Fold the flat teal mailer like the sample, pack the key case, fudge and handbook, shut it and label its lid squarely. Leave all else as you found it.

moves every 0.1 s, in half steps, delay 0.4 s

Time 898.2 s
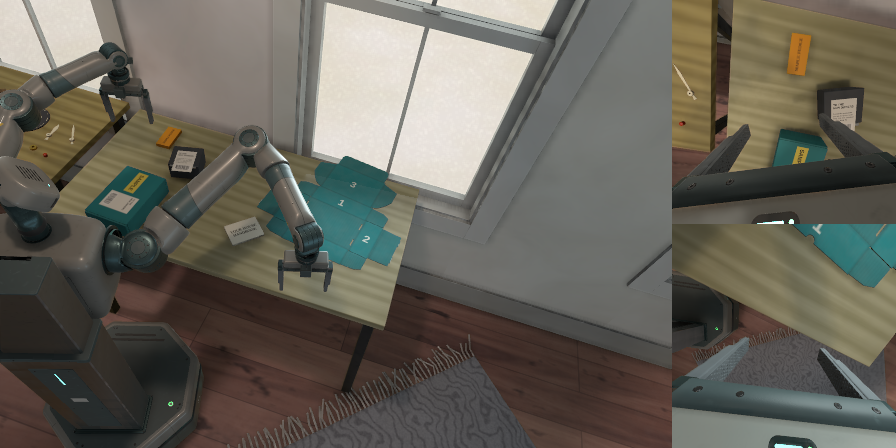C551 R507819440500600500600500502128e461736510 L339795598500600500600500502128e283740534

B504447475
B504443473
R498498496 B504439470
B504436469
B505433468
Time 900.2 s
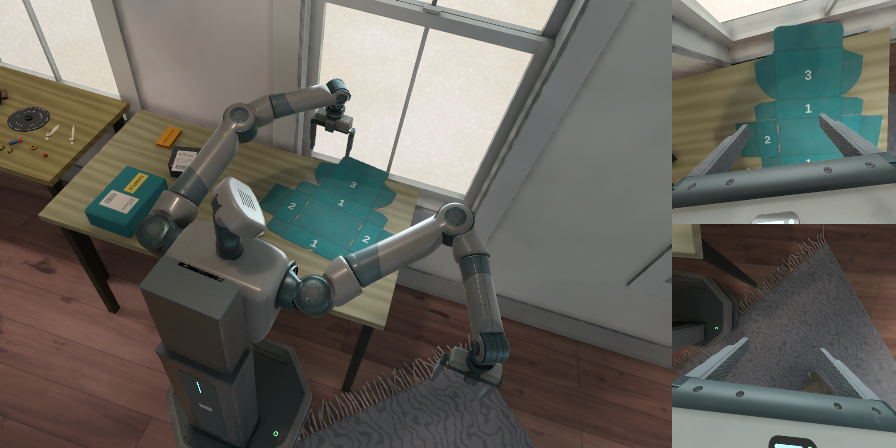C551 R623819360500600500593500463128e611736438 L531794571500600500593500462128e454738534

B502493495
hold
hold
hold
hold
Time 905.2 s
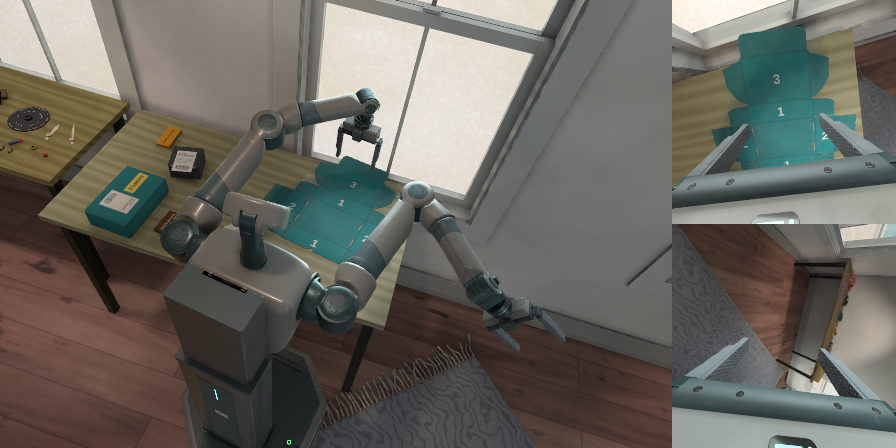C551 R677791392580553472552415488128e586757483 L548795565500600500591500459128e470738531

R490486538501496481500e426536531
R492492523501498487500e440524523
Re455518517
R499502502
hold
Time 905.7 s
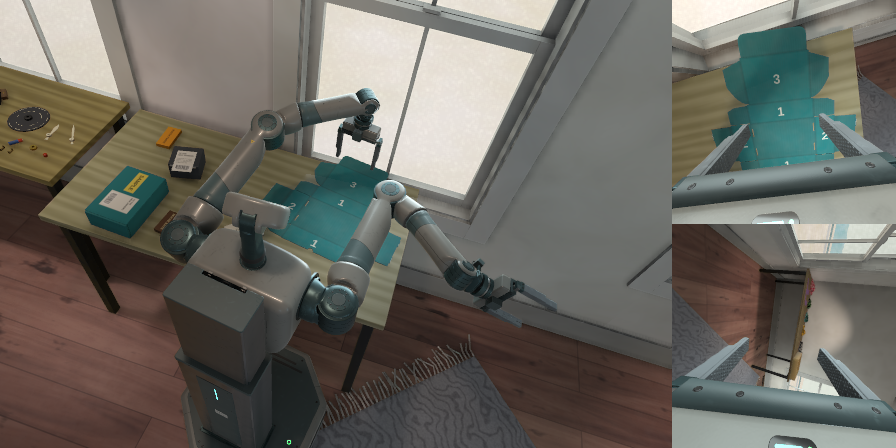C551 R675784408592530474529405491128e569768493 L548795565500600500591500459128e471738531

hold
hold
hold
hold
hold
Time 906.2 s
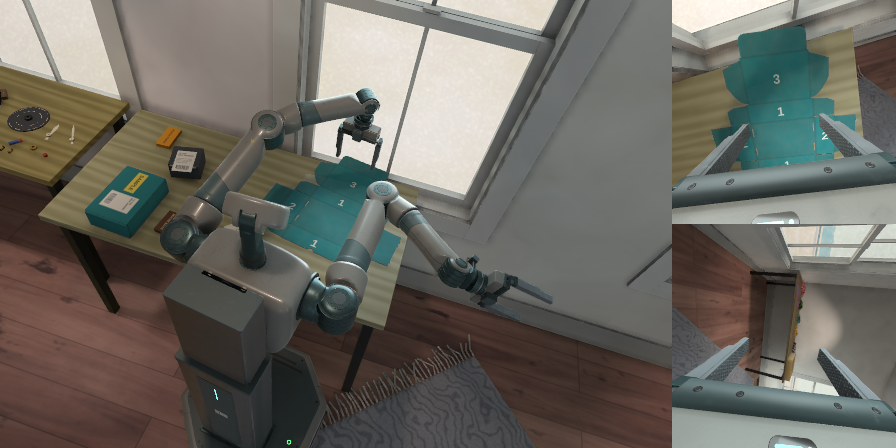C551 R674782411593525474523403491128e565771495 L548795565500600500591500459128e471738531

R502506493
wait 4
R503502495502500499500
R505498496501500498500
R512488497505498495500
R520476497506498490500
R529460498509496487500
R537444500512494482500e506508498
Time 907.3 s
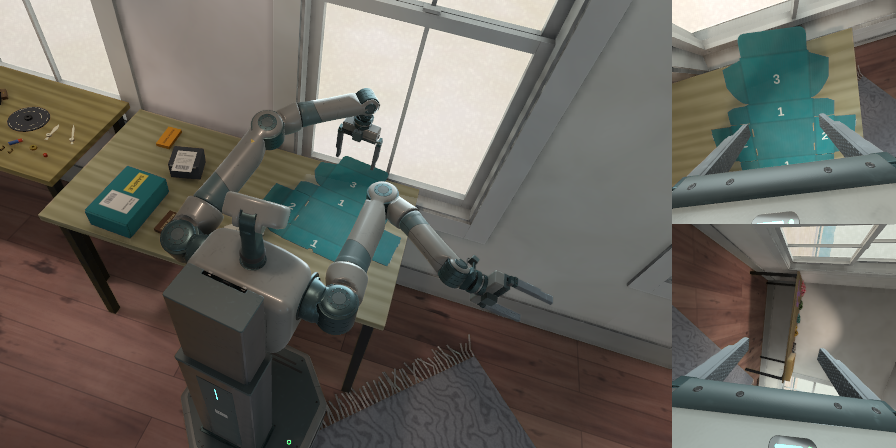C551 R674783411593525474523403491128e565772495 L548795565500600500591500459128e471738531

R544428502513492478500e513514494
R551414505514490475500e521522492
R556396507515486471500e530522488
R557382511516482469500e540524481
R554366516517478464500e546530477
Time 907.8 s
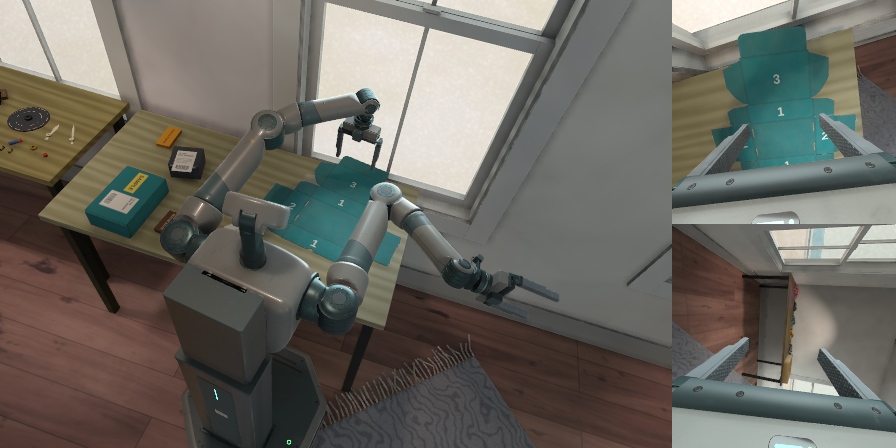C551 R678777411595520477517402487128e568771494 L548795565500600500591500459128e471738531

R553356525515476463500e548532472
R547344535512472461500e553534467
R541336545510466462500e560534461
R533334557506460463500e566536453
R522338573501456466500e571538443
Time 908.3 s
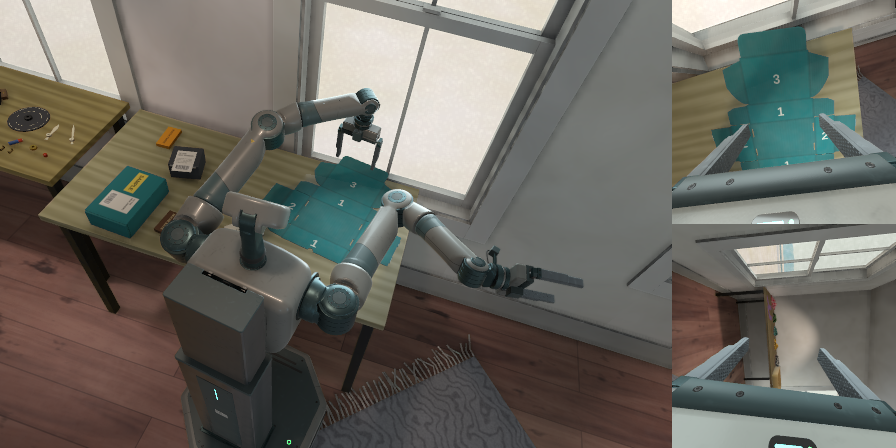C551 R689753414599501489498403476128e582775487 L548795565500600500591500459128e471738531

R513346590496452472500e570540439
R500360606489448476500e574540430
R491382619483446482500e576538421
R484410629475444490500e576538415
R481442634468446496500e572536409
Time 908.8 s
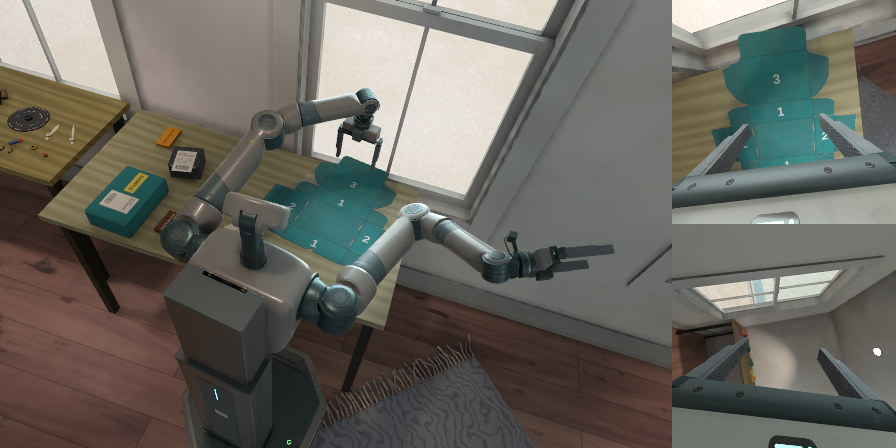C551 R697721425597477512482407468128e598779476 L548795565500600500591500459128e470738531

R480474628464450504500e569536404
R482504609461458509500e567536396
R486524578464470512500e564540387
R493536543466484512500e560538380
R499538513472496512500e555536375
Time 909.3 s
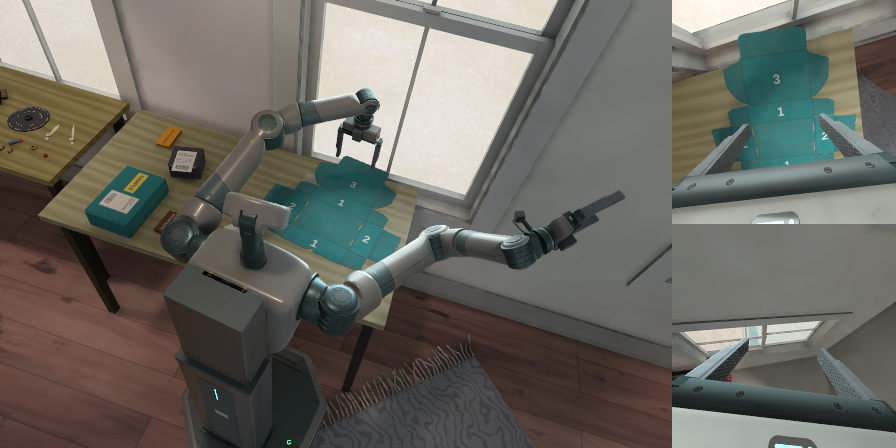C551 R695700449584474547485404475128e614784457 L548795565500600500591500459128e470738531

R502538493477504508500e546536375
R502538485481510507500e541530370
R502542485483512505500e534524368
R503546489481512507500e529514365
R504554493481512507500e523502367
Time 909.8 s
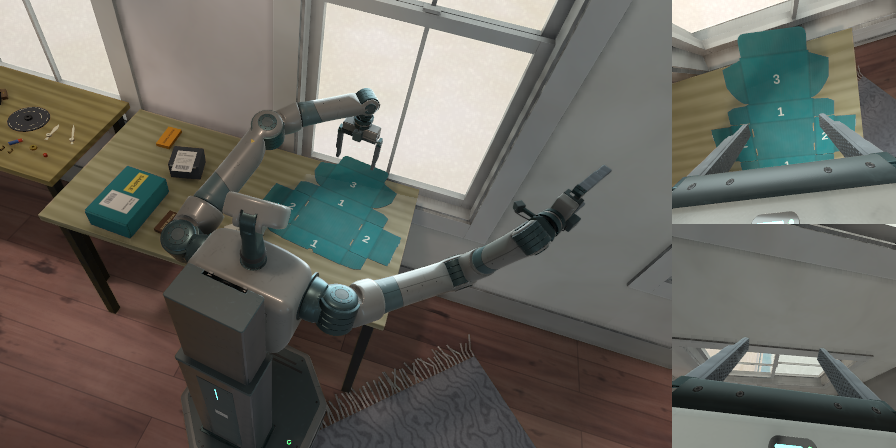C551 R693703462577492563494400495128e625789437 L548795565500600500591500459128e470738531

R505562495482512509500e517492373
R505568495482512509500e511484376
R505572495482512509500e507472382
R506574490484512509500e502466389
R505574488486514508500e499460399
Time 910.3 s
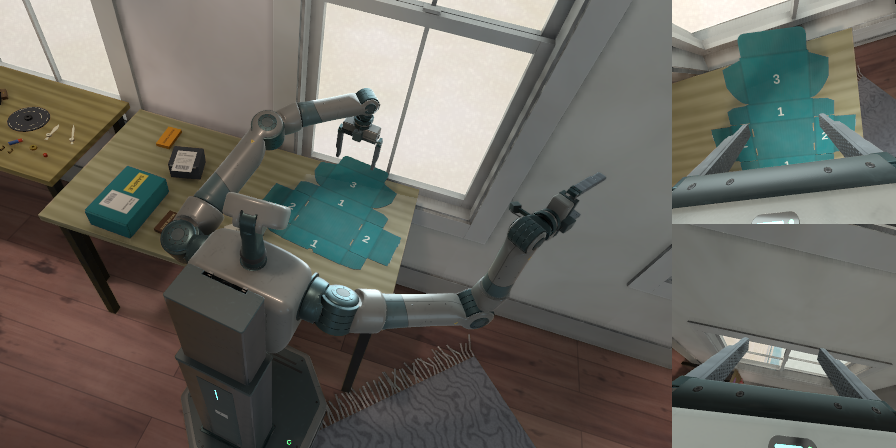C551 R693712460583505556499400509128e633792403 L548795565500600500591500459128e470738531

R504574484488514508500e495460414
R505576480490514507500e493460421
R504576478490514507500e491462432
R503576474490514507500e492464448
R497502451506512500500e480410414
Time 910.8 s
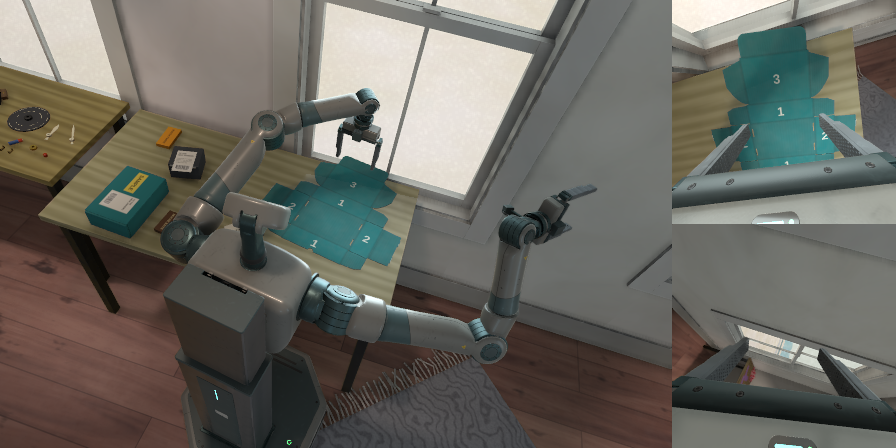C551 R693724460587514548505402519128e633788382 L548795565500600500591500459128e470738531

R503568474493510506500e480420429
R504576476491508507500e484434448
R505606480486506508500e494476479
R505576472491506505500e500500494
R502560468493506504500e502516499 L501502496
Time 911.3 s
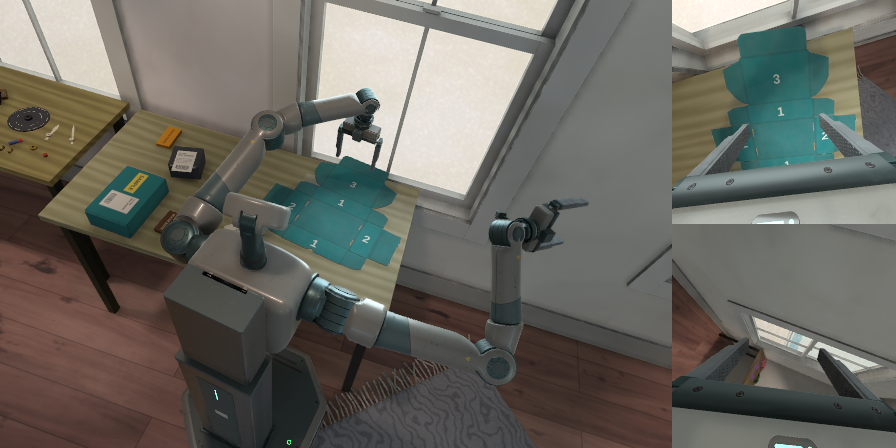C551 R694736457590520538511404524128e631777364 L548795565500600500591500459128e470738531

R500548471495506504500e508522512
R498542478495504504500e511524518
R500538484495504504500e513522525
R502530485e515528523
R503522487e516530527
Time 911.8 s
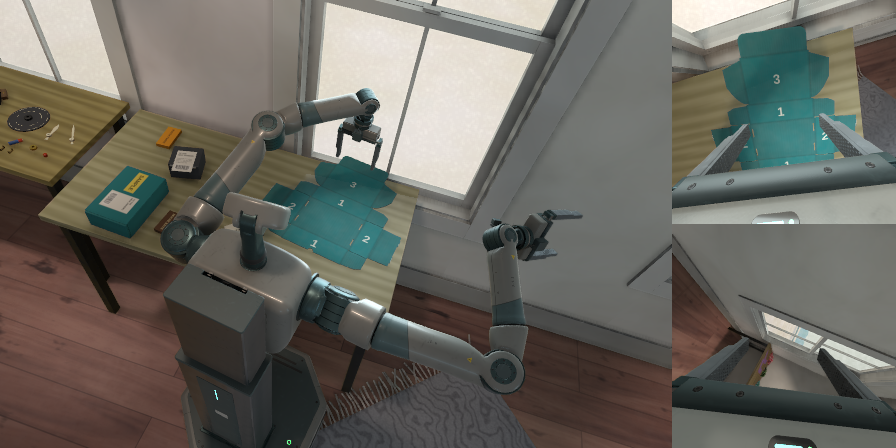C551 R694747454592524532515405528128e625760350 L548795565500600500591500459128e471738531

Re518538526
hold
hold
R500504494500500500500
hold
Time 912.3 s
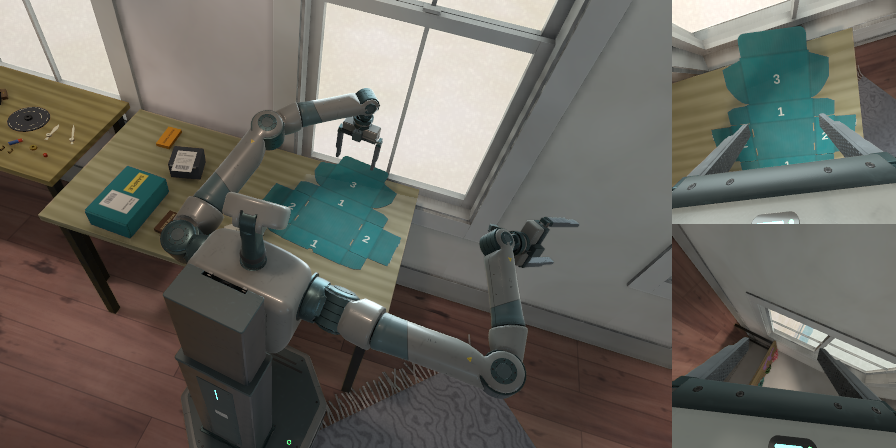C551 R694753452592527528518406530128e623756347 L548795565500600500591500459128e470738531

hold
R500504494500500500500
R502506493
R503512495501500504500
R504528499504500507500
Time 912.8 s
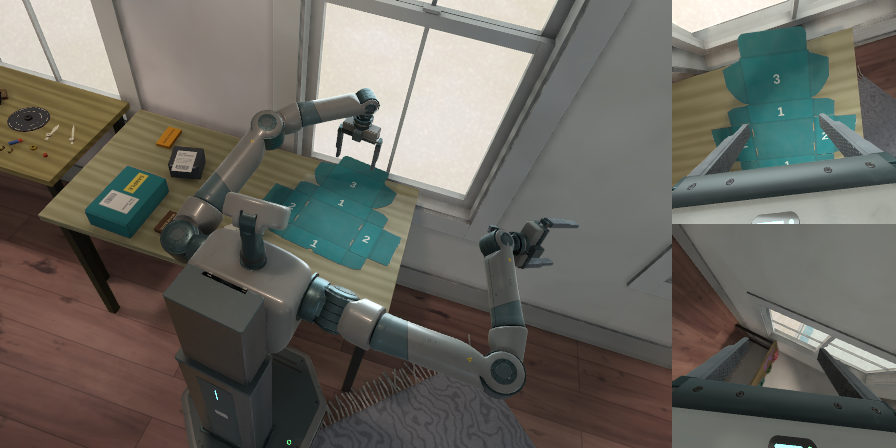C551 R694754452592527528518407530128e623756347 L548795565500600500591500459128e470738531

R504548505509502516500
R503572512515502523500
R500596523517504533500
R495616535521504540500
R485634550524506549500
R474648563528508555500e540610591 Le512516499
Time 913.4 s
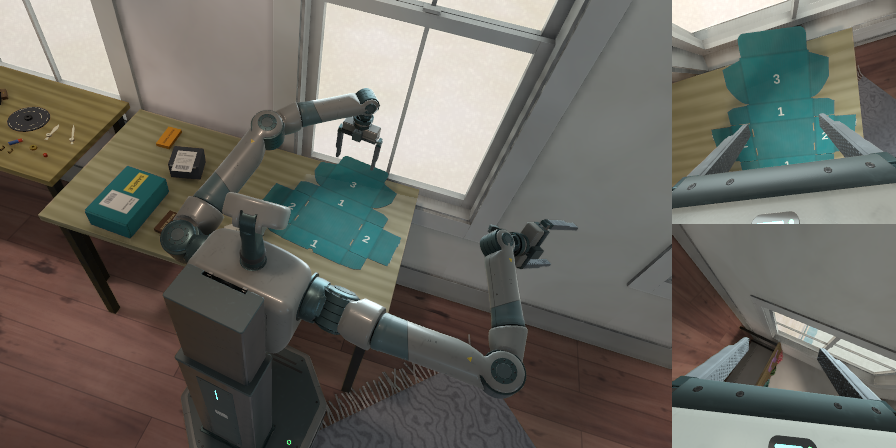C551 R694759453590533528525407527128e624758349 L548795565500600500591500459128e470738531

R457660578527508561500e538614606
R437664596526510565500e535602611
R415662613526510570500e531592628
R395654624522512573500e527576636
R377640634518514574500e522566647
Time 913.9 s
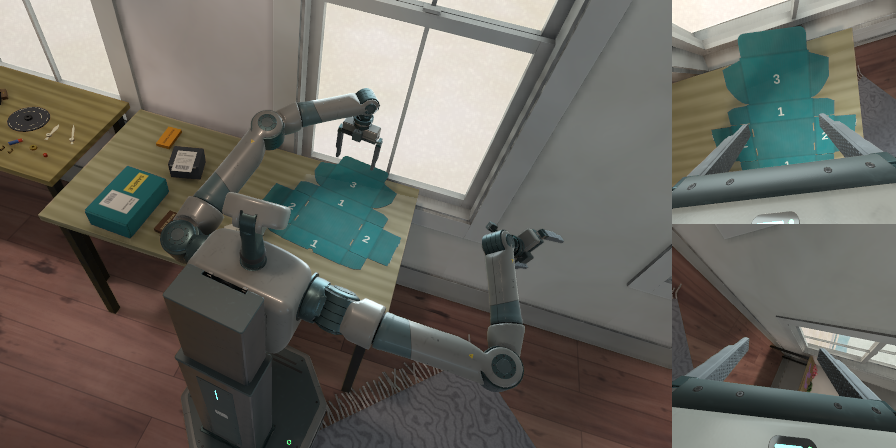C551 R691785463577555531555417510128e629771358 L548795565500600500591500459128e470738531

R360626639512514573500e517550659
R345606638507516569500e511536667
R334588635500516566500e504520671
R326566627496516561500e497504669
R325546617490516555500e489488671
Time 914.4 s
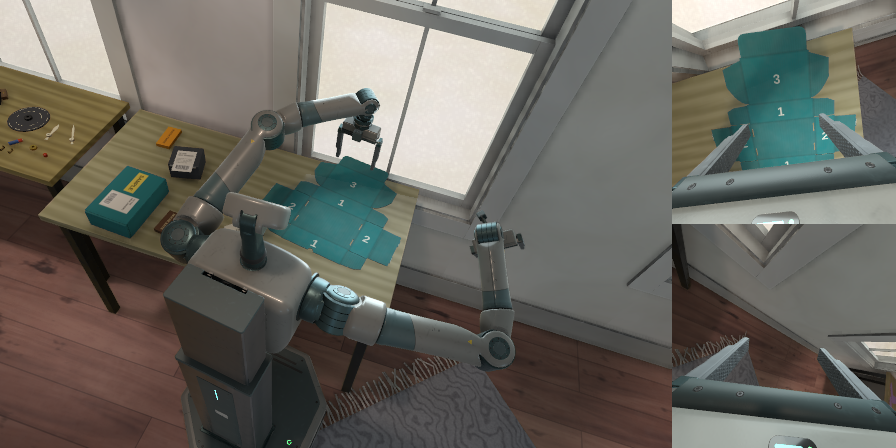C551 R674812486550579536585448495128e633782374 L548795565500600500591500459128e470738531

R327528604487518549500e482474667
R336514591481518543500e475462663
R349502575479520535500e469448656
R362490563476520527500e462442648
R377482549477520521500e460438633
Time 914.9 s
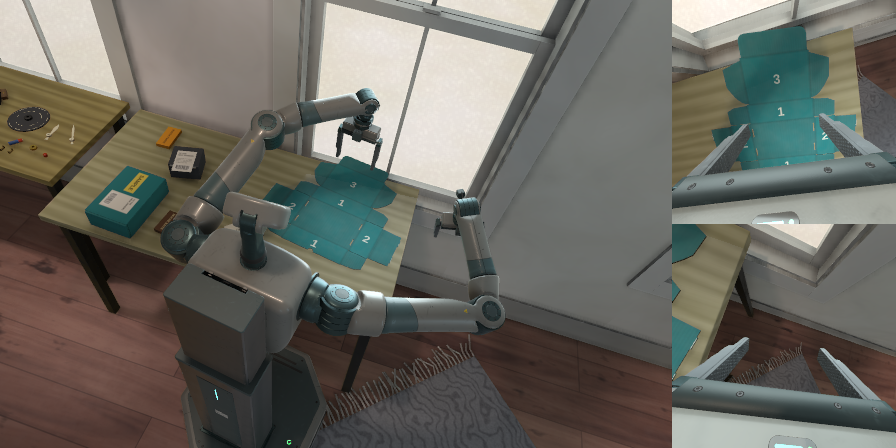C551 R641827512516594531598488485128e634785403 L548795565500600500591500459128e470738531

R392476538477520515500e455436622 Le510516499
R407474530480520512500e454436610
R422472524481520507500e454442596
R436474516485518504500e457448583
R449476510486516502500e458456574
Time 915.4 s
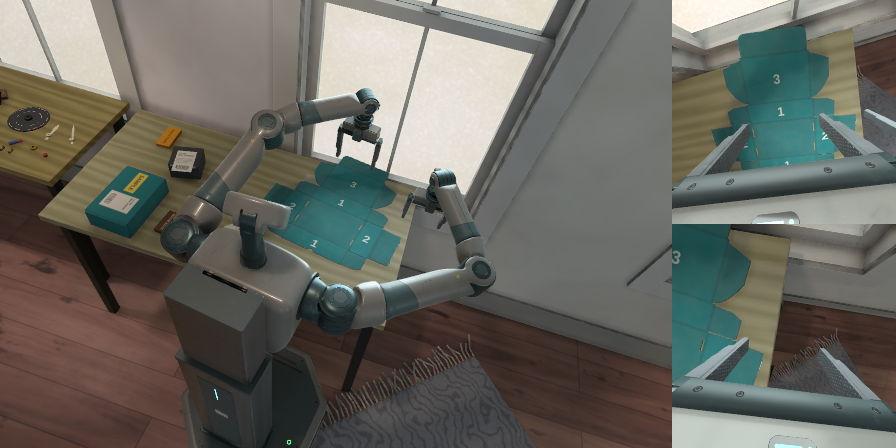C551 R610826527498599514595506470128e628772432 L548795565500600500591500459128e470738531

R462480506490512501500e463464562
R474486503492508500500e467476555
R486492502e474486542
R492496500498502501500
hold
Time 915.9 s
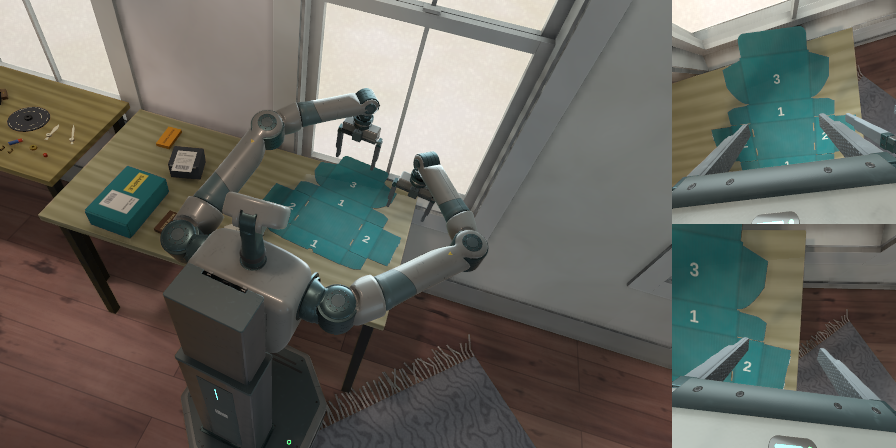C551 R598821531497600504591505459128e623763442 L548795565500600500591500459128e470738531

hold
R501502496
hold
hold
R472516510500500500493 L466528503500500500496
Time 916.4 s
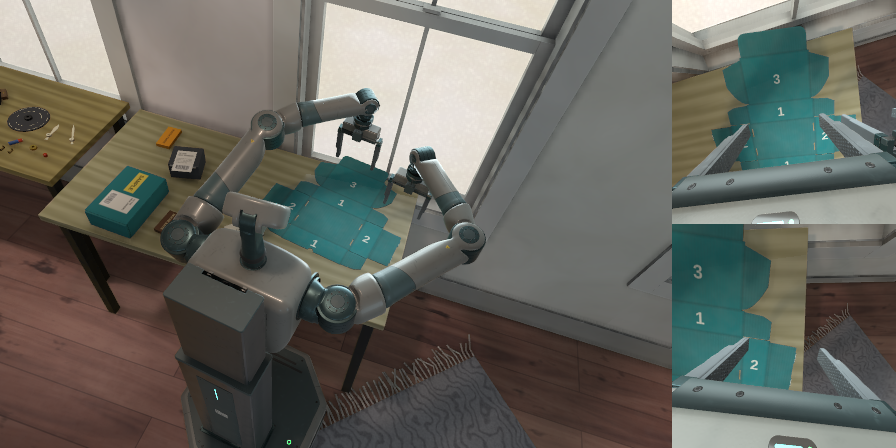C551 R595820532497600502590504456128e621759446 L548795565500600500591500459128e470738531

R443530526500500500486 L433556512499502498493
R416544540 L400580521
R407546545500500500496 L389588527499502496496
R415548538 L389590525499502496500e379552558
R431550529 L392588522499502496496e383552549
R453552519 L391590520e389554541
R472550510 L390590522498502499497e391560534
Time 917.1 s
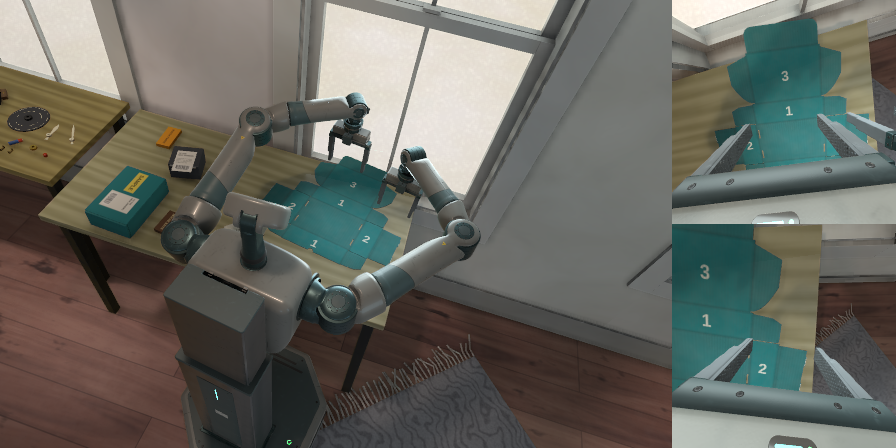C551 R586824536497600501590504456110e618760451 L538803568500600500591500458117e460740537

R487538504 L396590521498502499500e400562528
L407586517
R499508498502500499500 L435580512
L462572504500502500500
L485550500
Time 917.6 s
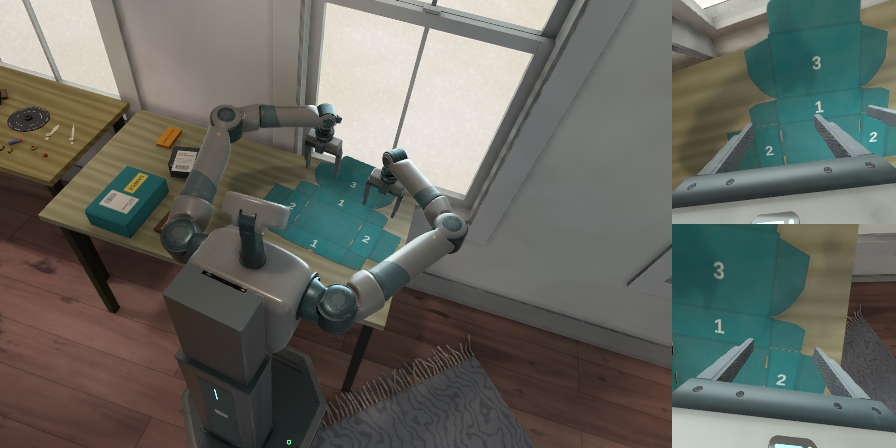C551 R575834542497600501590504456110e612766460 L514822574503600499590497457110e431750547

hold
L501510496500500500500
L501502496
hold
hold
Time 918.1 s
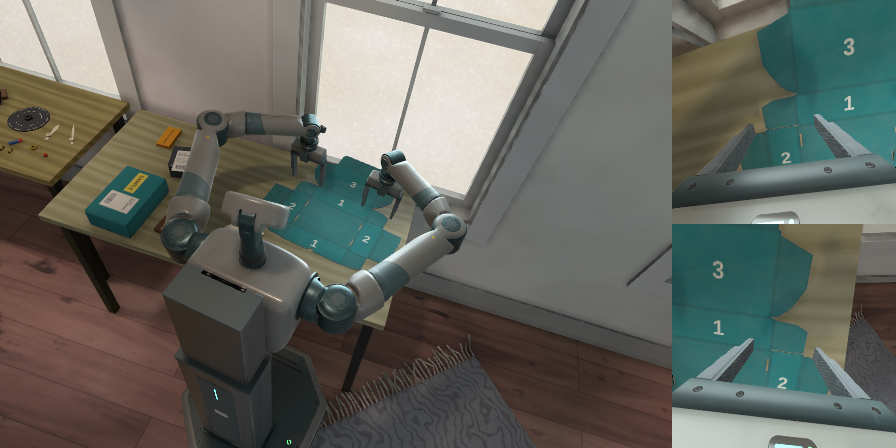C551 R575835542497600502590504456110e613766460 L506835576503600498590496456110e423757549

hold
hold
L501500496
R499498498 L502500493
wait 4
R501530496 L504528499
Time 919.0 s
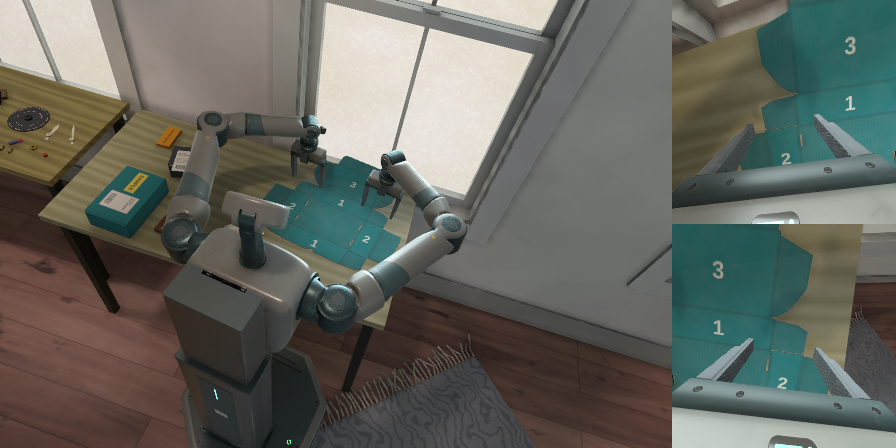C551 R574835542497600502590504456110e613766460 L506835575503600498590496456110e423757549

R501558496 L504554501
R499574496e480540526 L506570498e514550504
R498568499 L506566498e516546504
R496552499 L505550495
R497536497 L505536495
R498522499 L503520495
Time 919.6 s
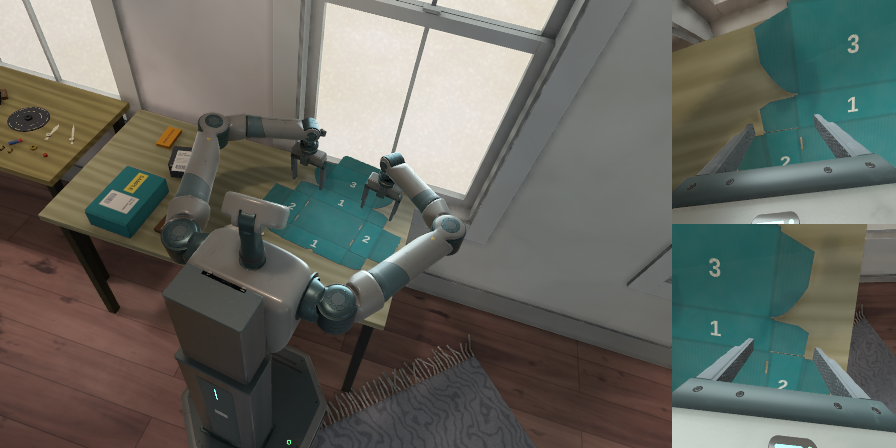C551 R574840542497600502590504456110e612768460 L506840575503600498590496456110e423759550

hold
hold
hold
R498506499 L507504494
R494504502501500504500 L510502493
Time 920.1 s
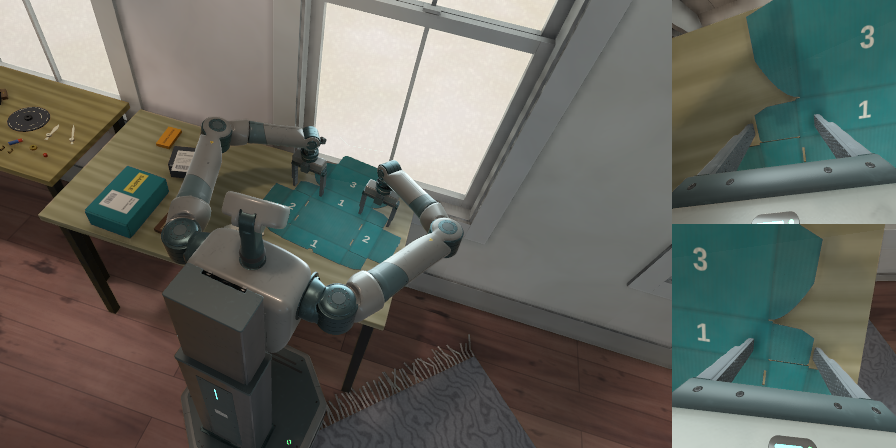C551 R574848542497600502590503456110e612773461 L507848575503600499590497456110e425764550

R492502502 L514502490
R489502505502500501500 L514500490498500499500
R490498503515500496500 L510498491485500504500
R494492502528500490500 L507492494472500512500
R496484499541502484500 L507484494461502515500
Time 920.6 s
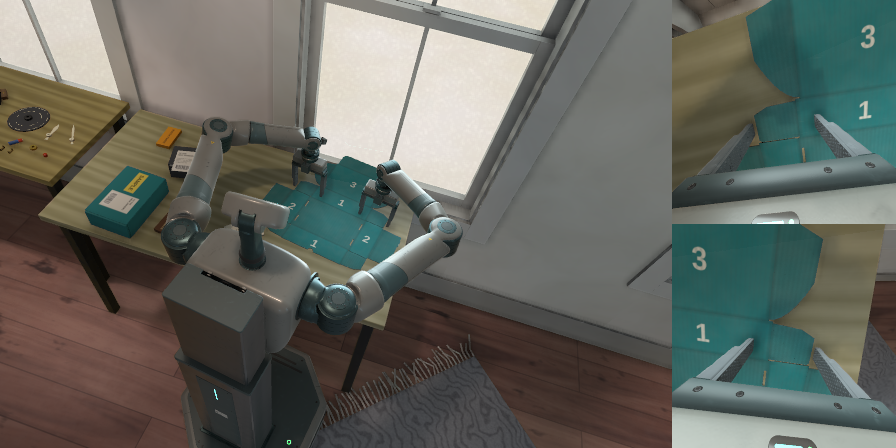C551 R574848542498600501590503456111e612773461 L507848575502600499590497456110e426764550

R496474499546502485500 L508472492456502514500
R490460501538502494500 L509460489464502504500
R486452502525500508500 L513452486476502494500
R481446507508500521500e500488500 L519448484493500481500e488492501
R474444509496498530500 L524446483505498472500
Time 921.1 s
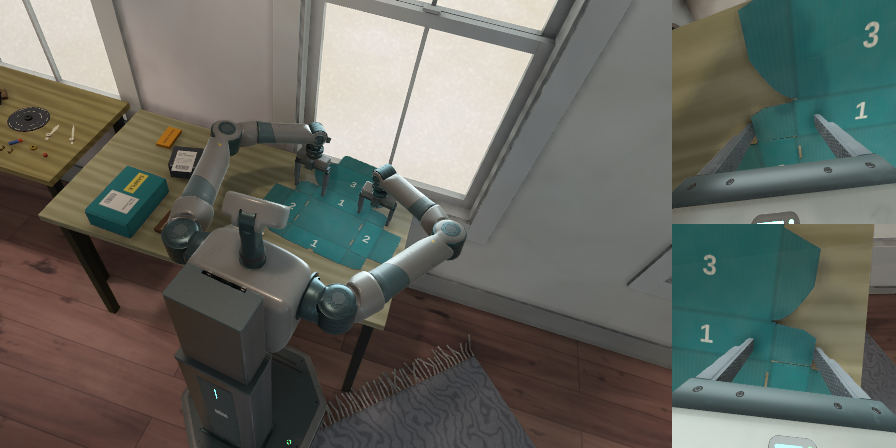C551 R573847543504599515590503456111e614772458 L508847575496599485590497456111e433766549

R465446516487496537500 L533446478513496463500
R455450519484494540500 L543448474518494460500
R449456525482492540500 L550456472518494460500
R447464525484492538490 L554462470517492464490
R446474523490494530500 L556472470511494472500
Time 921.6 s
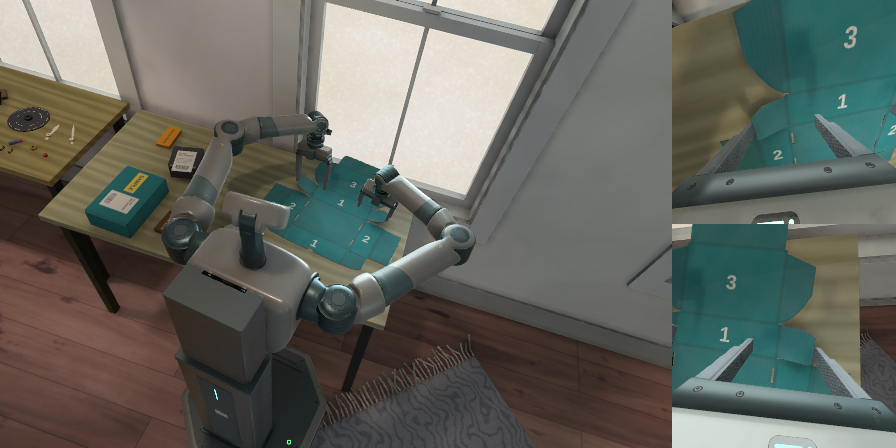C551 R571838544498597525589513456112e618769452 L510838574502597475589487457111e436765549

R450486520498496521471 L554484469505496480471
R455506517502498514500 L547506475500498485500
R464524514502500508481 L537524477497500490481
R468542513504500505500e469526540 L532542481
R470552512502500501492 L528552482497500497492e525540501
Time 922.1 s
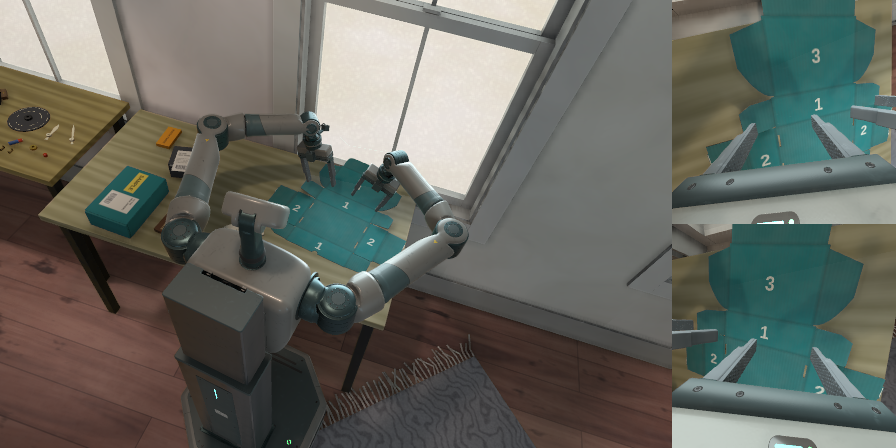C551 R561830549474596514586529458086e614770458 L520830569525596486586471458086e423761550

R477560508 L525560485
R483560507 L519558486500500500500
R488546503 L512546490
R494528500
hold
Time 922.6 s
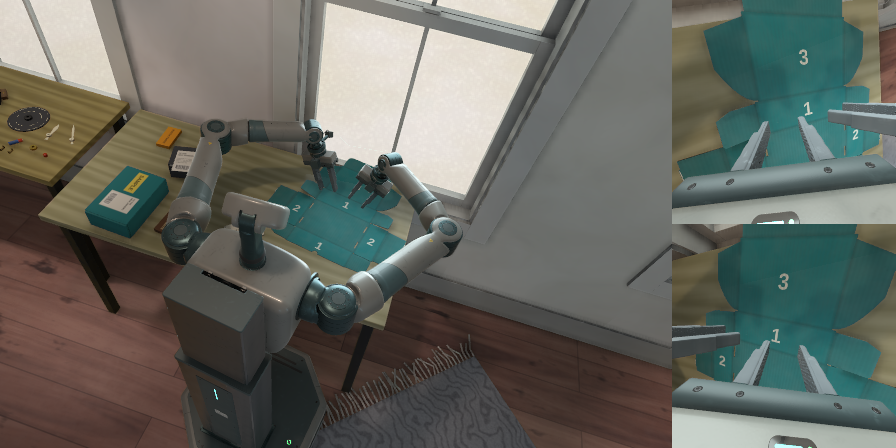C551 R554836552469594515584534458052e611773462 L527836565531594485584466459052e425766550

hold
hold
hold
R527476484499500498505 L475476507501500502505
R551452467497500497523 L447452517504500505523
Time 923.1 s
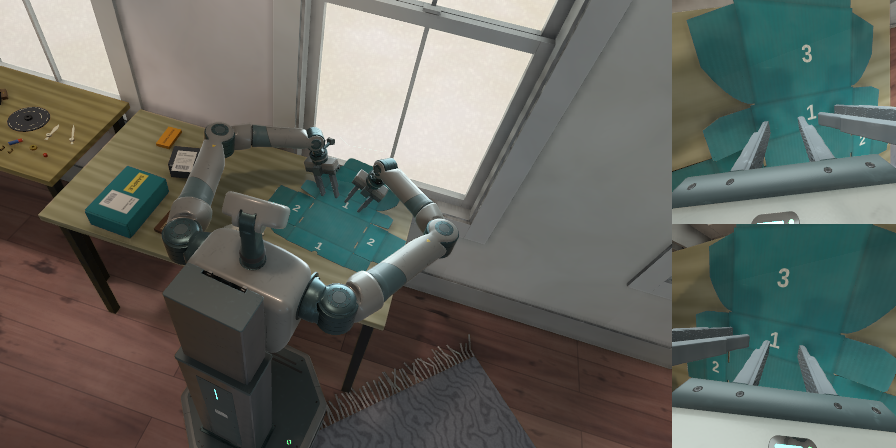C551 R552843553470594515584534459052e610777463 L529843565531594485584466459052e427769550

R570442437492500486500 L413442514508500514500
R566452409487500477515 L391450497513500523515e446452498
R537474386486500471500 L391474458514500529500e451454497
R503492370486500473507 L401490422514500529507e451462495
R476506361488500478500 L410504394511500524500e451474495
R464512356491500482506 L411512381507500519506e446484494
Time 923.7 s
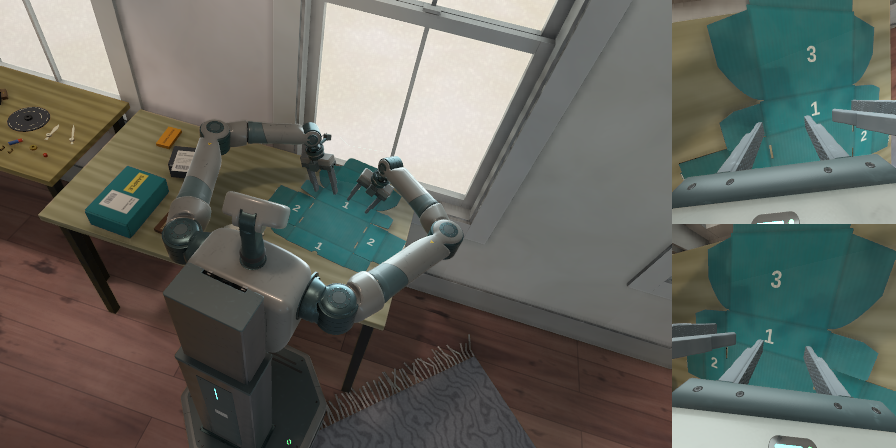C551 R559837548473595513586530458088e614772458 L521837567527595487586470458088e420764550

R464514354492500486500 L410516378504500515500e440490494
R463518352493500490505 L410516378504500513506e440496494
R463518352493500491500 L412516379503500512500e448500494
R465520358493500491500 L415518382503500512500e453502494
R469524380 L429524399
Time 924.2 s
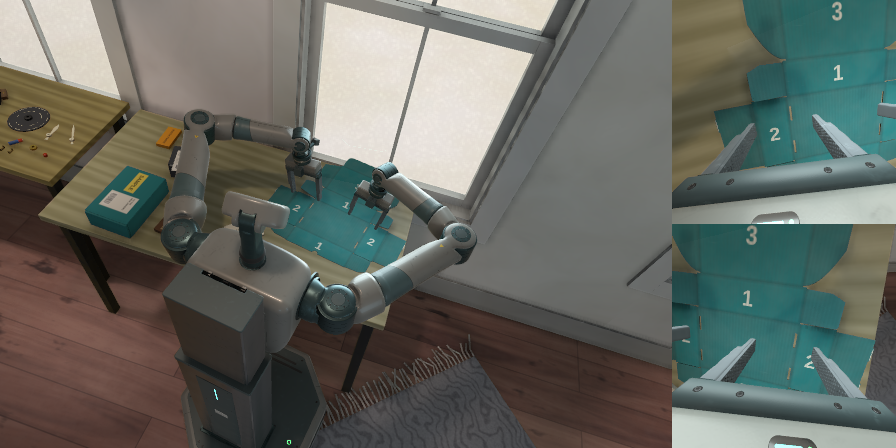C551 R559835526488599506589513456103e619767451 L503835553512599495589487456103e411756549

R476530407 L445530420
R484526442 L468526451
L484516473499500502500
R498508486
R500504492498500501500 L500502494
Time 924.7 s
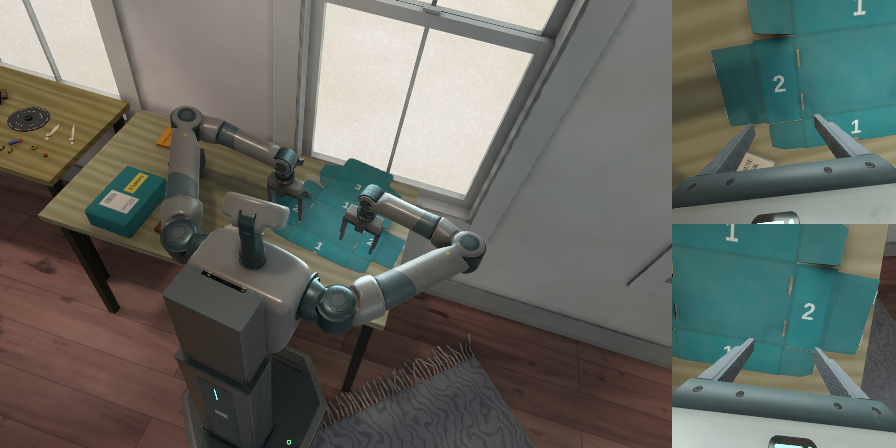C551 R552838499496600503589505456108e623766443 L486838531505600499590495456109e402753548

hold
hold
R515508486499500498500 L517508487500502500500
R529514477 L531514479500504500500
R528524475 L533524478
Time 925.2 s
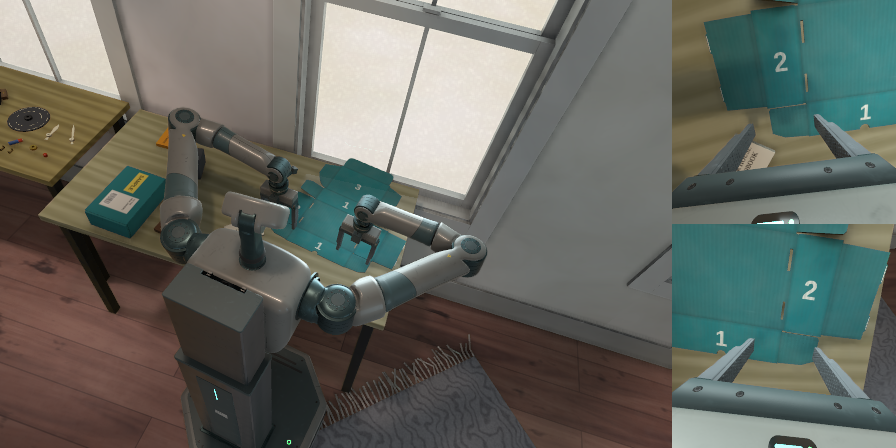C551 R550841492496600502589505456108e624768441 L481841525504600498590496456109e401755548

R519532484 L525530485
R505534495 L514534490
R496532499 L507534494
R492524502 L509524493
R490514503 L512514492
